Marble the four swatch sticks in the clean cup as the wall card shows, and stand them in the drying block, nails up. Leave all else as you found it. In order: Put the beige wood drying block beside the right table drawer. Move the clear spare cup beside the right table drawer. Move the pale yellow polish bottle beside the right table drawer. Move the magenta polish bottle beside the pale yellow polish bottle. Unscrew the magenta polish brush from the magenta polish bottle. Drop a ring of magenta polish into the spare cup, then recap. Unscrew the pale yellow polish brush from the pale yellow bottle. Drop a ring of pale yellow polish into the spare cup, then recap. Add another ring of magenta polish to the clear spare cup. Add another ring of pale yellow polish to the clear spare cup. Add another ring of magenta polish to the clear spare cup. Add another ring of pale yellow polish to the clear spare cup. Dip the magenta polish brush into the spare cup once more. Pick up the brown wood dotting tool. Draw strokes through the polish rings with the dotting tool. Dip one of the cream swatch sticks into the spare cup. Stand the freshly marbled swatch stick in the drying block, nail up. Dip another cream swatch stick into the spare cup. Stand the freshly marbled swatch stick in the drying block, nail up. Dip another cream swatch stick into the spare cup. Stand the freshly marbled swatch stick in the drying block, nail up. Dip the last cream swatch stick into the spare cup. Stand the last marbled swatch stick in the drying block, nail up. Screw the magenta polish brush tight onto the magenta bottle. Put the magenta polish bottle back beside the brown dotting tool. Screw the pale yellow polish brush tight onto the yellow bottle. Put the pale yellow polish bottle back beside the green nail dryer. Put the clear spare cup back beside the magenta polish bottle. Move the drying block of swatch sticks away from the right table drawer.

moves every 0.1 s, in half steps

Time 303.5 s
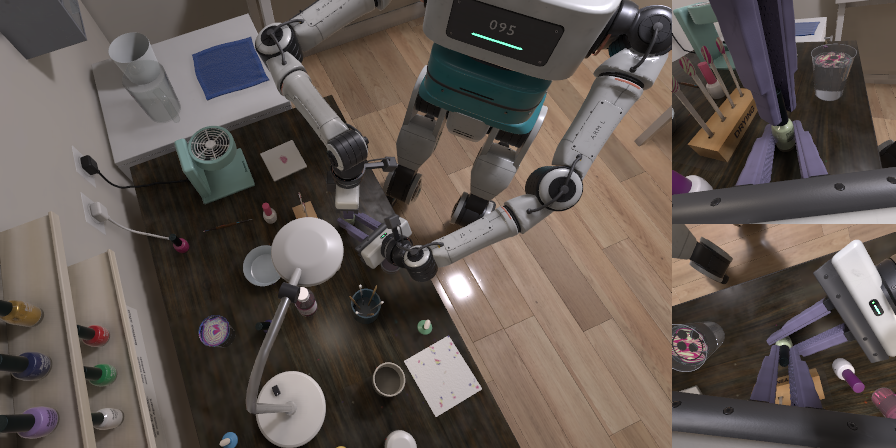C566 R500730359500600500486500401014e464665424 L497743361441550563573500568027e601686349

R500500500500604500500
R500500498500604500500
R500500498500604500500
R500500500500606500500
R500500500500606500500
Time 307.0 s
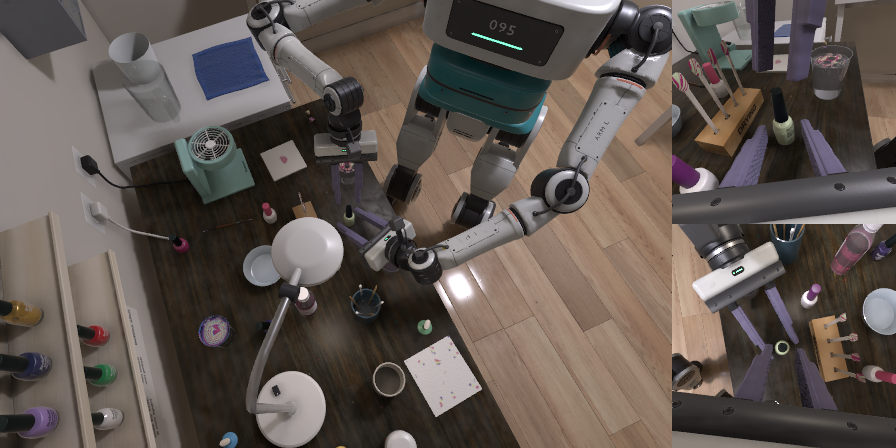C566 R499720361502594466400500494034e457668446 L500741359441550563573500568050e604685348

L530474468
L528474470500500500500
L523480475
L516488482
L509492491
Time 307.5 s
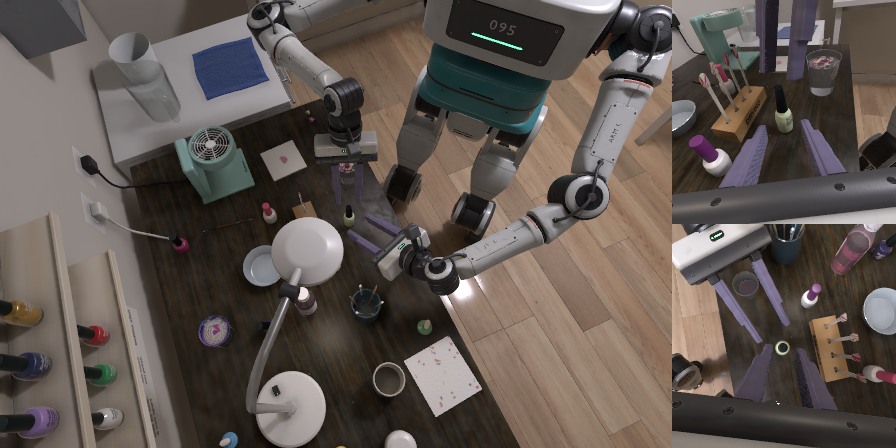C566 R499720361502594466400500495034e457668445 L506736352441550563573500568050e610683343

hold
hold
hold
R501512496
R501526492
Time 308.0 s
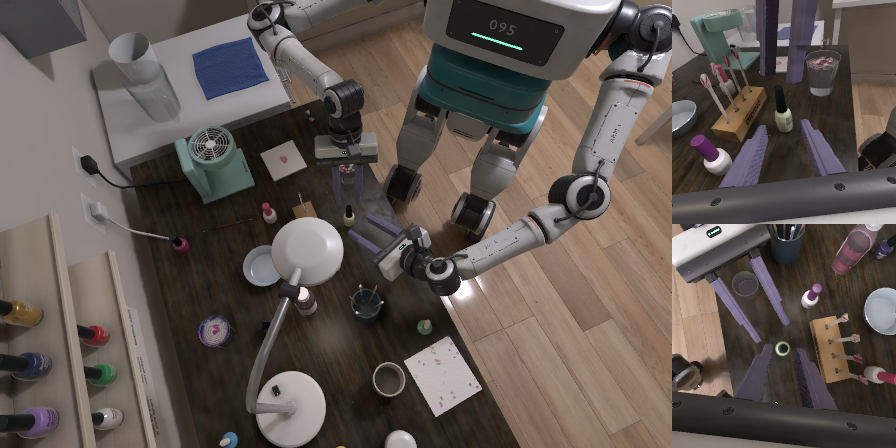C566 R500721361502594466400500495034e457669445 L506735352441550563573500568050e610682343

R501534490
R500536488
R500530488
R501524492
hold
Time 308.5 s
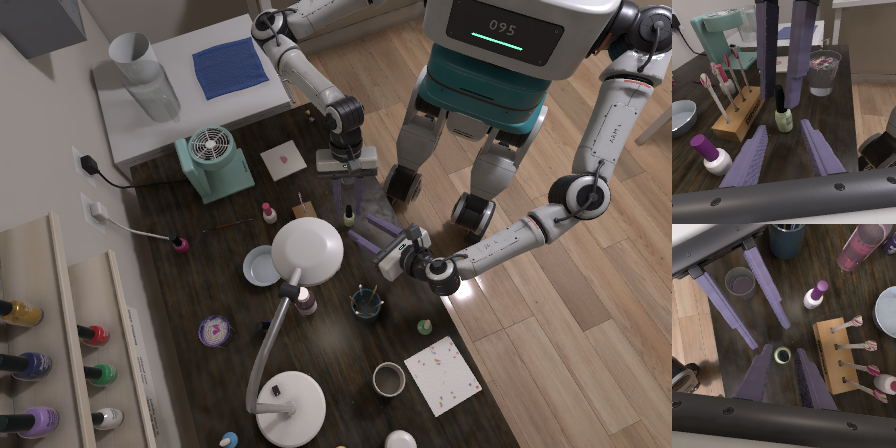C566 R500729358502594466400500495034e458672444 L506735352441550563573500568050e610682343

R500504500500500500475
R500500500
hold
hold
hold
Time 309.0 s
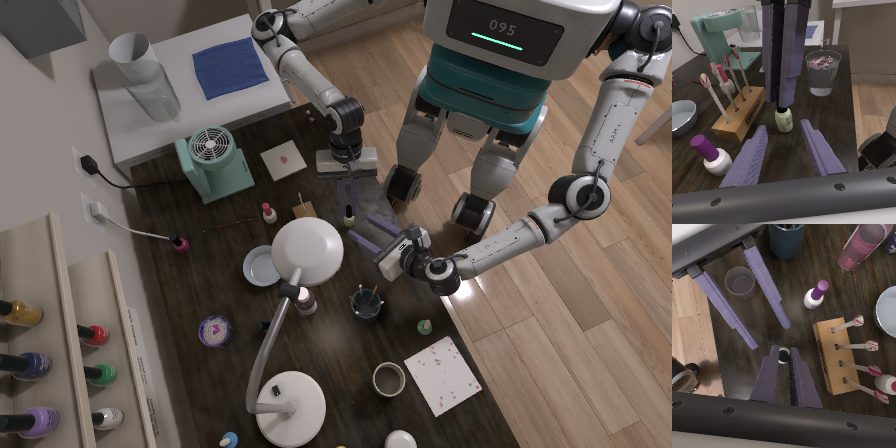C566 R500729358502594466400500495014e458673444 L506735352441550563573500568050e610682343

hold
R500496500
R500484500500500500494
R500466500
R498442500e493470491
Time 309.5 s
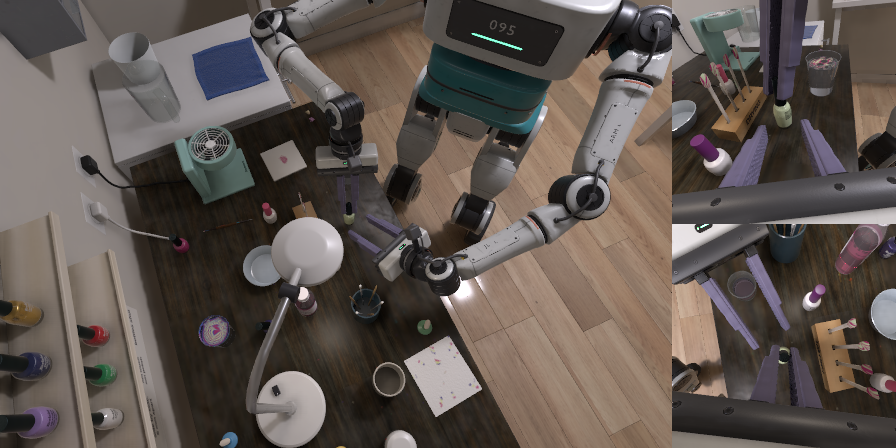C566 R500726358502594466400500495014e458671443 L506735352441550563573500568050e610682343

R496422501500504500500
R488404504502512500500
R481394507504520498500
R471384510504528498500
R463380513506534499500
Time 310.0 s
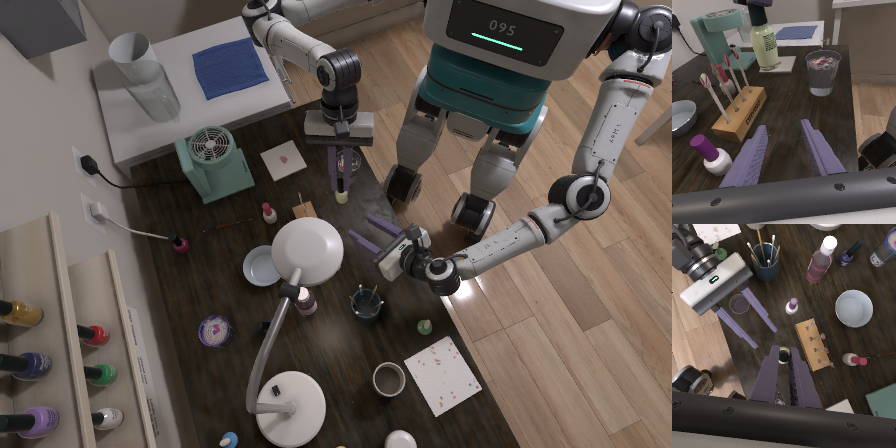C566 R494696360497595468401501512014e456660439 L506735352441550563573500568050e610682343

R448386517506536499500e496436488
R430398523504536499500e488420518
R407424532504536499500e488430544
R388450539502534500500e487460558
R378476540500528500500
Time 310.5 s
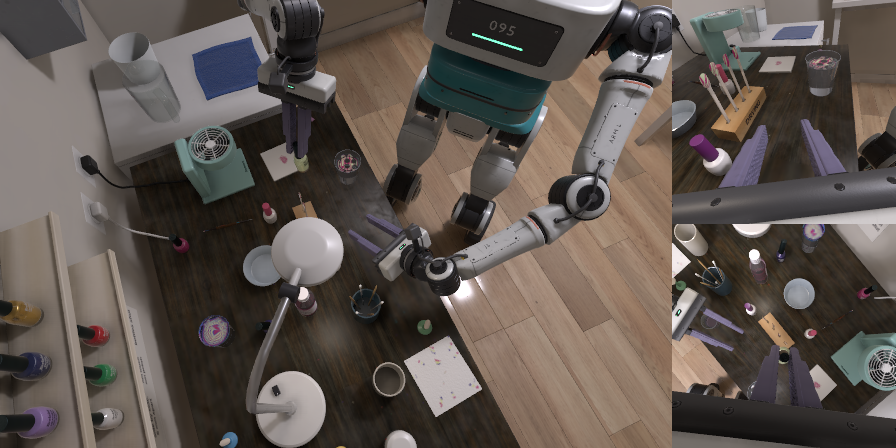C566 R471675367489596474410502543014e454644446 L506735352441550563573500568050e611683343

R374492541500524502500
R374500542501524504500
R376502542500524502500
R374500542500524502500
R374500542500524502500
